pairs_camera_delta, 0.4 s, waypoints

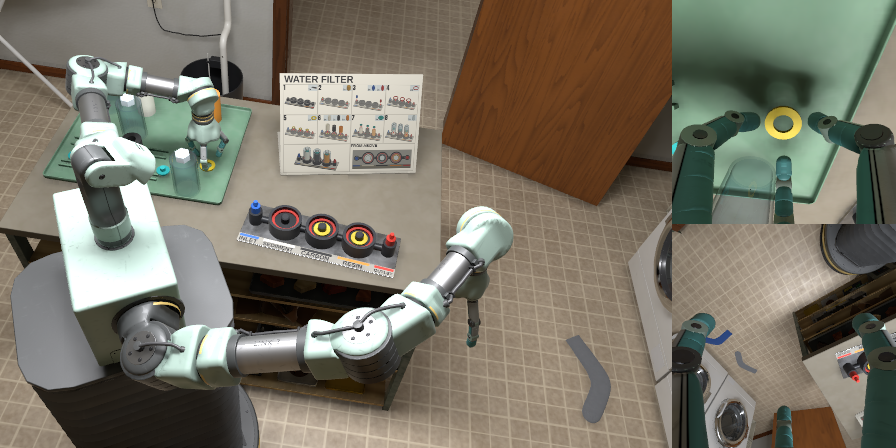R 228 164 1185, -9 62 78, -39 -74 55, 142, tips 0 -82 147, 71 41 147, -71 41 147. L -383 -198 1762, -10 63 77, 84 -37 40, 56, tips 0 36 146, 31 -18 146, -31 -18 147. Base. Camera 1321, 9 -62 -78

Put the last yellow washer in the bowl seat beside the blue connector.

R: position x=+0 y=+0 z=+0 | L: position x=-2 y=+13 z=+14 grip=-1 thumb thumb_x=+0 thumb_y=+0 thumb_z=+0 index index_x=+0 index_y=+0 index_z=+0 middle middle_x=+0 middle_y=+0 middle_z=+0 | base forward=+0 left=+0 turn_left=+0.0
